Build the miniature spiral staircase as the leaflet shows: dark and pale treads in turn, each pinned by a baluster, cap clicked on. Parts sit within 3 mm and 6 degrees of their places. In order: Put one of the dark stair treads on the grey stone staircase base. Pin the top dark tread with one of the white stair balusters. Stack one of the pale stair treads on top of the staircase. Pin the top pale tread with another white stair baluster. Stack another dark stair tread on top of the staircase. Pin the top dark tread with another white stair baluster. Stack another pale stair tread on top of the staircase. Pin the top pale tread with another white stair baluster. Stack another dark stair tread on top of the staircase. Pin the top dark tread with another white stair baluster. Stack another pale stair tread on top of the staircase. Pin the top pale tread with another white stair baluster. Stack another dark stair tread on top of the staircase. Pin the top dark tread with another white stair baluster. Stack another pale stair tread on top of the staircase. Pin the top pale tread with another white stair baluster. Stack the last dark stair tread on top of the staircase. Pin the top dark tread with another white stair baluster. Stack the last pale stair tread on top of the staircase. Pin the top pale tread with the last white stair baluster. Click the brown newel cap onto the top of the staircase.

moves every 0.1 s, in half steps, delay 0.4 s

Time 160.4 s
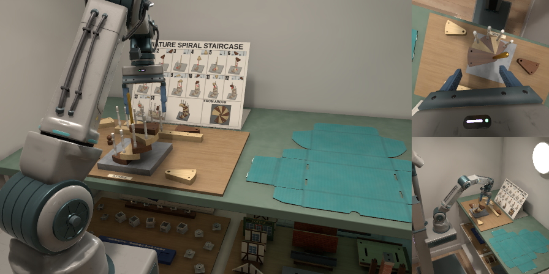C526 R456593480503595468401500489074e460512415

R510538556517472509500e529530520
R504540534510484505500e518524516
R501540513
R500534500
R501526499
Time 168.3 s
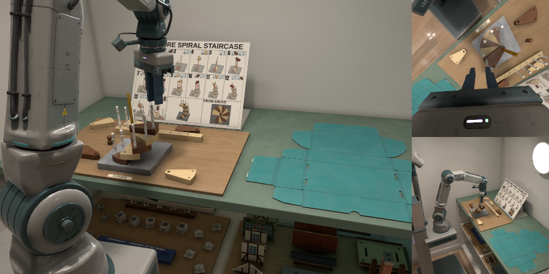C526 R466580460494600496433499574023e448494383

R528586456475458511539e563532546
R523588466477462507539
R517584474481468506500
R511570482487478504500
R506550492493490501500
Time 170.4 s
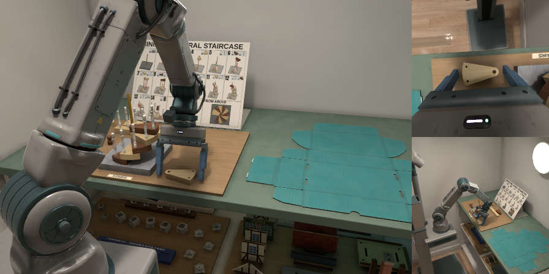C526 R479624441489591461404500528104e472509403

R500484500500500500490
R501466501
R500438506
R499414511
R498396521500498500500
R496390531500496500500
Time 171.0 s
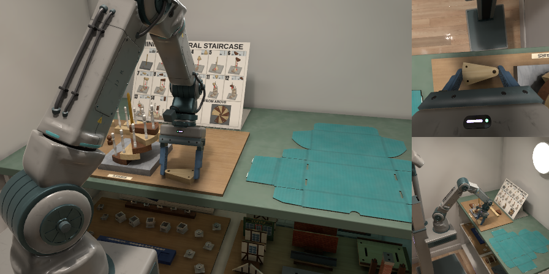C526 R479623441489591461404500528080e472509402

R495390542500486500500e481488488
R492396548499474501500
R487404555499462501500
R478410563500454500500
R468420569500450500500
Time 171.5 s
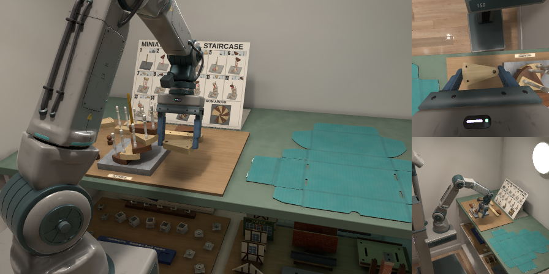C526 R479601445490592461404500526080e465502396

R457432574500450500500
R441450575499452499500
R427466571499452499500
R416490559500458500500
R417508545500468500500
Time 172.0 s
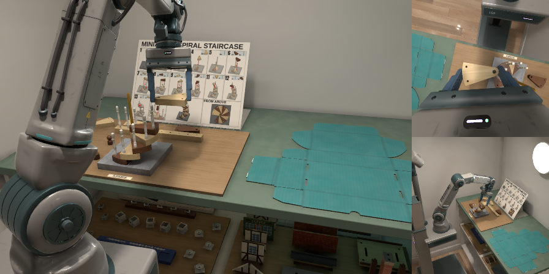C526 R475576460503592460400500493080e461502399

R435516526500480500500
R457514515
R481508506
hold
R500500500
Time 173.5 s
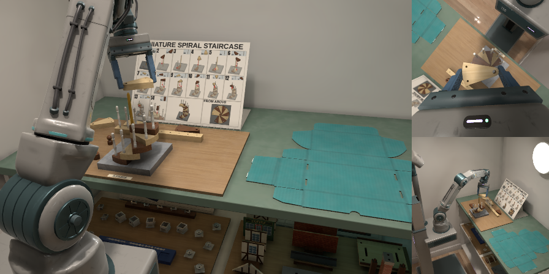C526 R453572474519591464411500454080e455507410

R500534500
R500552500
R499572499
R500578497
R500570497
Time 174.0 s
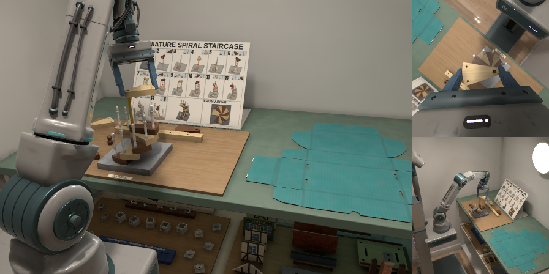C526 R454576473519591464411500454080e455506409

R500556497
R500534497
R500518497
hold
hold
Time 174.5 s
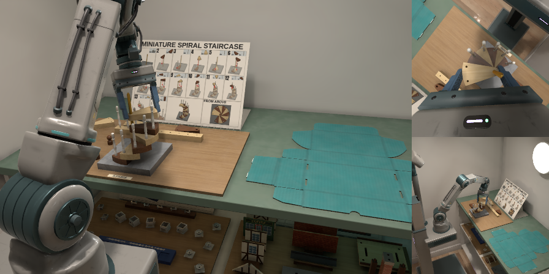C526 R454594473519591464411500454080e457510413

R500502497500500500513
hold
hold
hold
R500496503
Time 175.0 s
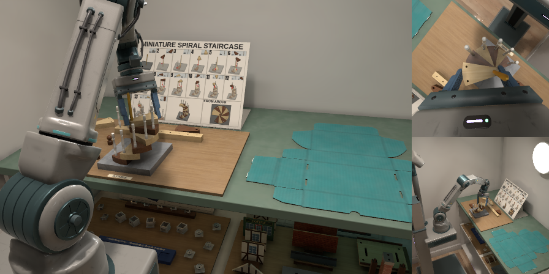C526 R454597473519591464411500454080e458511415

R497488506
R494476511500498500500
R489464518501496501500
R483460526503490503500
R476472536507474505500
R471488545512458508500
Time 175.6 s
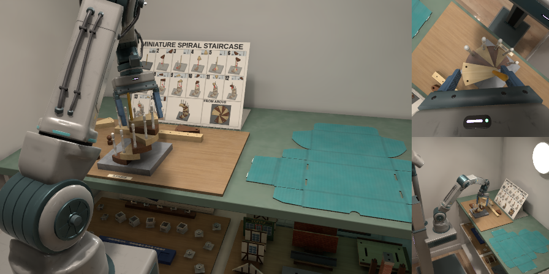C526 R454597473519591464411500454093e457511415

R472502552514446512500e507506507
R479510557515440516484
R487516560513438518500
R494518559513438518469
R503520557510438520500
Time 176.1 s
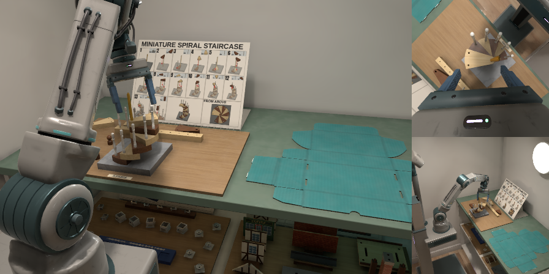C526 R450590479521593470418500443093e455511415

R513520553509438522475
R523518549506438522500
R527518545503440521500
R534520537502452517497
R535522530501468513500e540542518
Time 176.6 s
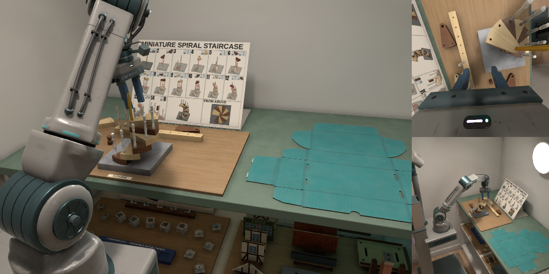C526 R446593496516599493465499406051e461515419

R522526518500484506500e526532514
R510532508
R500532500
R499526499
R500516500
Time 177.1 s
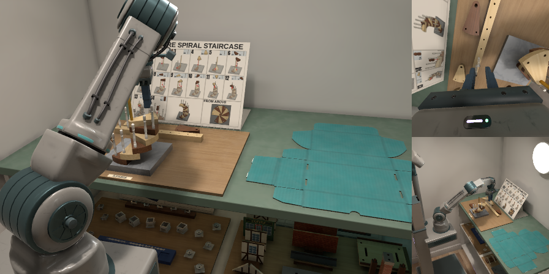C526 R453598507501600500510500400023e472525423

hold
hold
hold
R500500500500500500483
hold
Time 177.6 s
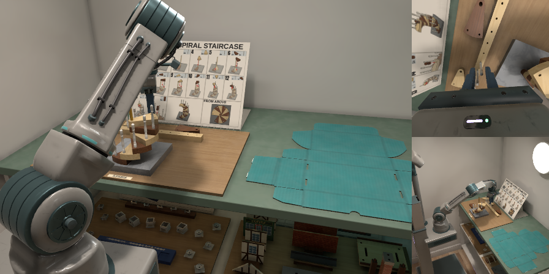C526 R454605508500600500512500401023e474528425

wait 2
R501496499
R501486499
R500476500
R500468500
R500456497500494500500
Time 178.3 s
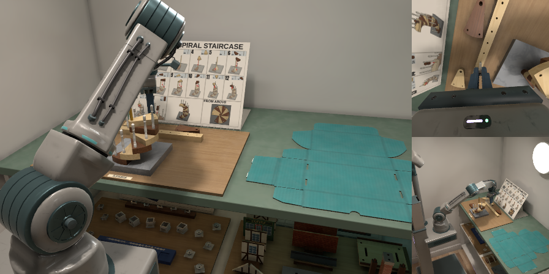C526 R454605508500600500512500401006e474528425

R502440490501484501500
R505428476500472500500
R509424462500460500500
R508426452500450500500
R513430443500446500500e520466442
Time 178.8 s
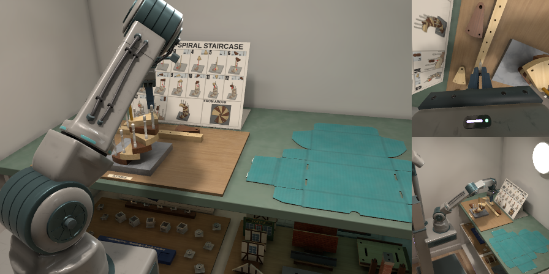C526 R455599507500600500513500401006e473526423

R515436436500444500500
R516444431500446500500
R515452427499450501500
R514462428499458501500
R513480440500470500500
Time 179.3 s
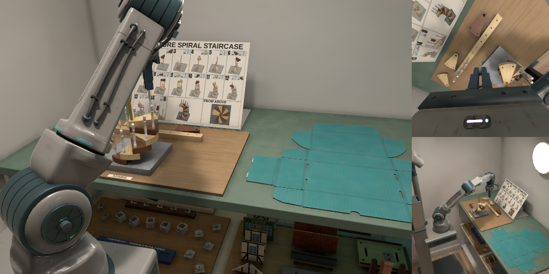C526 R456582499500600500544500410006e475517412

R508502458500484500500
R504520478
R503526492
R501522499499500501500
hold
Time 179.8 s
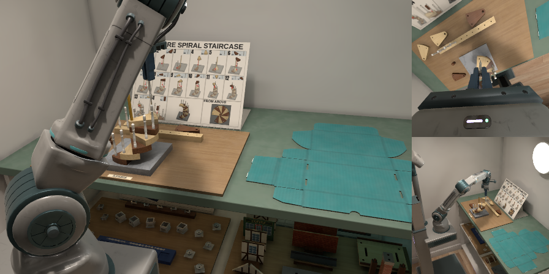C526 R460569479500600501579500438006e479508394

R500504500
hold
hold
R505500493
R509502486
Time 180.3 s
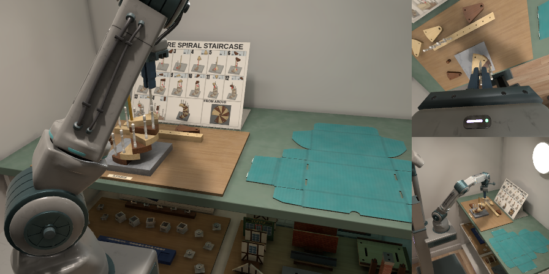C526 R460574477500600500580500441006e480508392

R511504485501500501500
R509506489
R505508493e510504493
R500510497
R500510500
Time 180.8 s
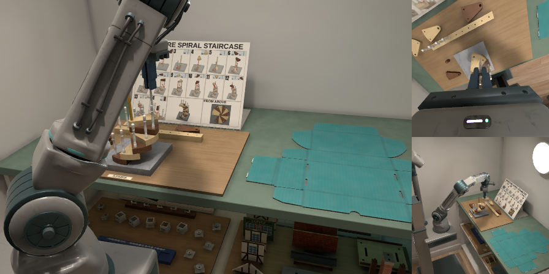C526 R461574475500600500580500440006e480508390

R500508500
R500506500
R500506500
hold
hold
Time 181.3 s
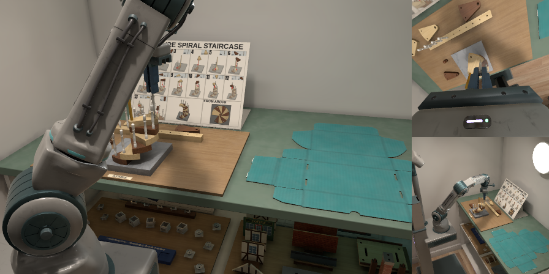C526 R462577474499600500580501441006e482508389

hold
R500506500
R500512500
R500514500
R500514500
R500512500
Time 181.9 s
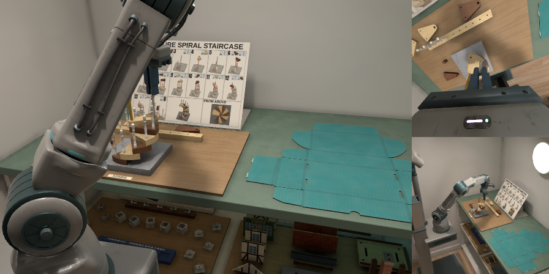C526 R462578474499600500580501441006e482508389

R500510500
R500508500
R499506499
hold
R500500500
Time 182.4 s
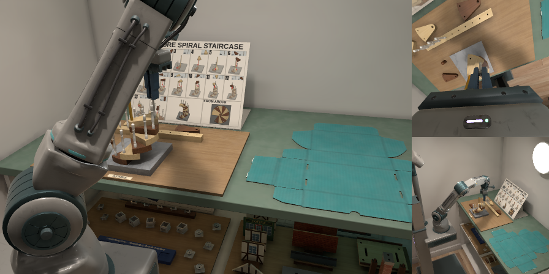C526 R462581474499600500580501441006e483509390

hold
hold
R500500500500500500517
hold
hold
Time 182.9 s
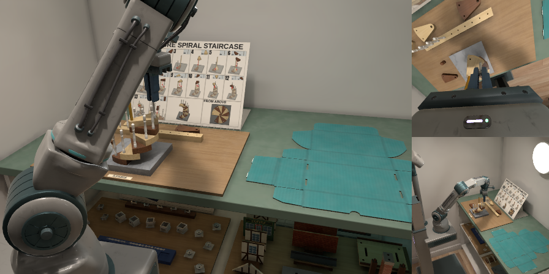C526 R462582474499600500580501441006e483509390

hold
R500492500
R500480500
R497470503
R488464508
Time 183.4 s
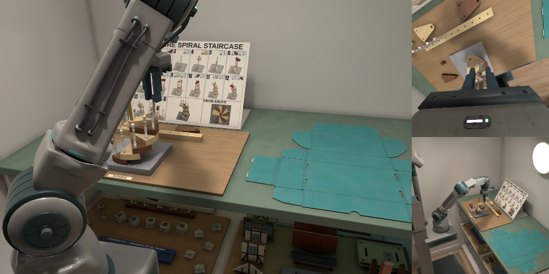C526 R462582474499600500580501441023e483509390

R469474520
R443492533500498500500
R423516540
R409538536500496500500
R407556525500494500510
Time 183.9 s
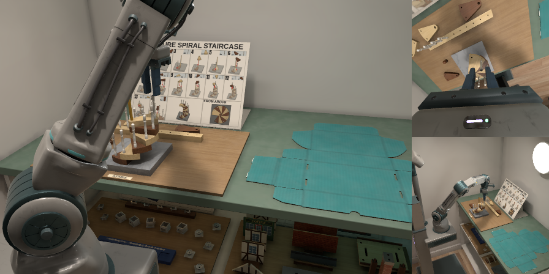C526 R462578474499600500580501441023e481508390

R409566512
R413572503500496500530e482520549
R417576494500494500500
R423580489500494500529
R427582482501496499500
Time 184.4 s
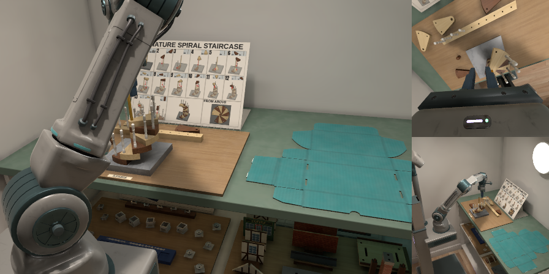C526 R442582483499600500582501443031e476511403

R433582477501496499507
R439576474500496500500
R453562478
R470544481
R485524489
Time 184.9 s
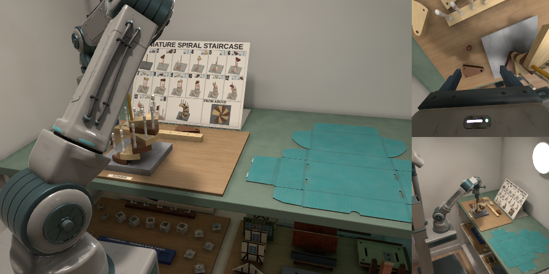C526 R421602482500600500584500446090e470516415

R493508495
R499502499
hold
hold
R500510500
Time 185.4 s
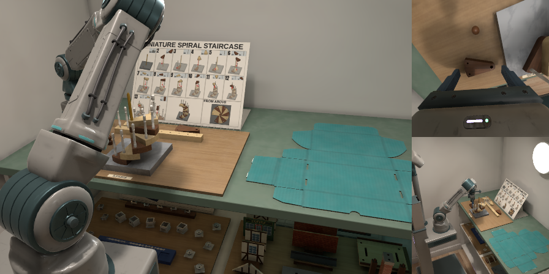C526 R411616477500600500585500448097e465519421

R499524499
R499534499
R500534500e503518516
R500526500
R500514500
R500506500
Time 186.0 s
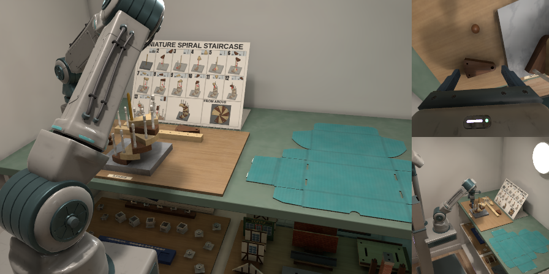C526 R410619477500600500585500448097e465520422

R500502500500500500460
R500500500500500500460
R500500500500500500460
R500500500500500500490
R500498500500500500490
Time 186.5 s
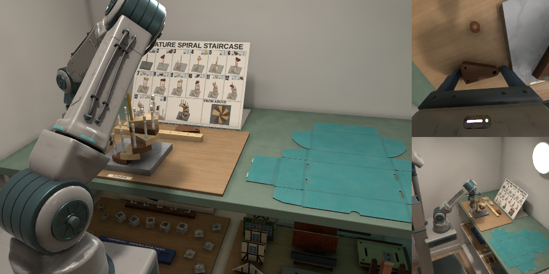C526 R410625477500600500585500448097e465523425

R501488499500500500490
R503472500
R510452502500510500500
R518434502500522500500
R525426501500540500500
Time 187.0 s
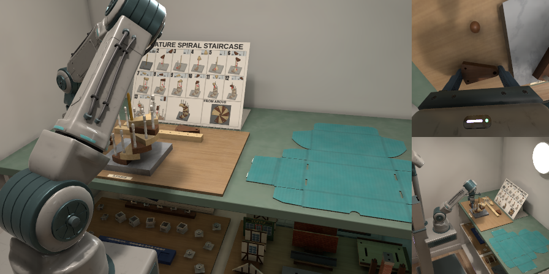C526 R410625477500600500585500448080e465523425

R530428503500554500500
R531434504500560500500
R531436504500562500500
R532438503499562499500e491470460
R535438503499562499500
